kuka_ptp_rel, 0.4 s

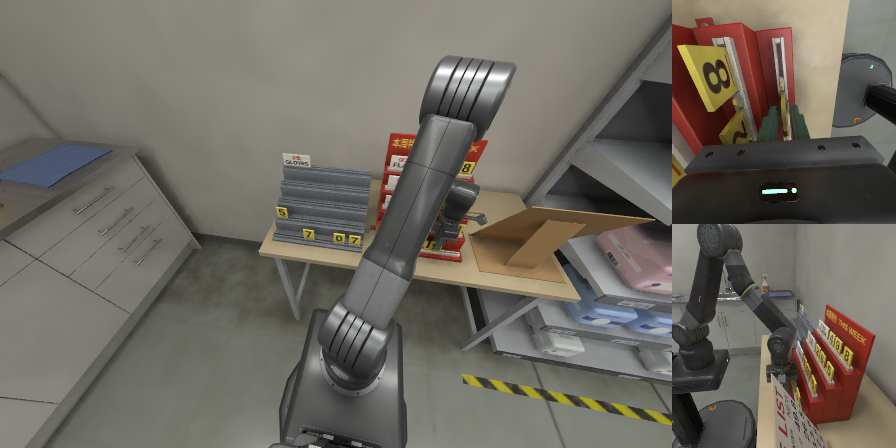R joints 24 44 92 0 44 66, 466 -253 67, -1 0 -100, -100 -1 1, 18. Torso joints 460. Base. Camera -90 13 702, 67 12 -73, 18 -98 0

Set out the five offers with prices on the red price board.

PTP_REL {A1 -0.10, A2 -2.90, A3 -0.53, A4 0.01, A5 3.40, A6 0.09}
